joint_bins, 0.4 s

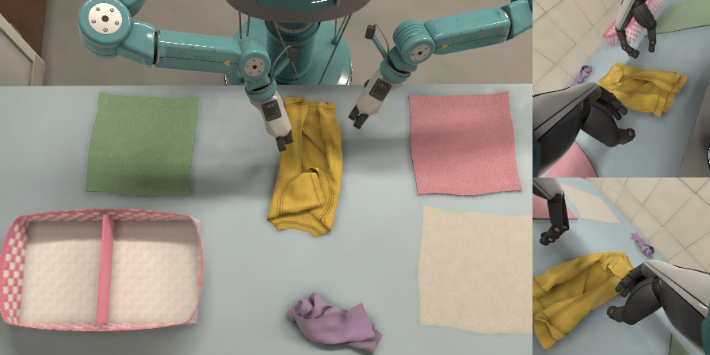R joints 104 30 -109 122 46 -63 90, 459 -41 864, -7 8 -99, 95 32 -4, 31, tips 15 24 124, 21 70 125, 4 70 125. L joints 71 59 -78 138 47 -66 56, 400 144 855, -11 -8 -99, -89 46 6, 29, tips 15 -24 124, 21 -69 125, 4 -69 125. Torso joints 241. Base. Camera 856 -67 2042, -23 -1 -97, -1 100 0

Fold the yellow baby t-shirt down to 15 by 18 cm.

124 141 124 163 114 110 158 81 128 128 128 128 128 128 128 128 128 129 128 129 129 129 127 128 79 128 128 128 128 128 128 128 128 128 126 128 128 128
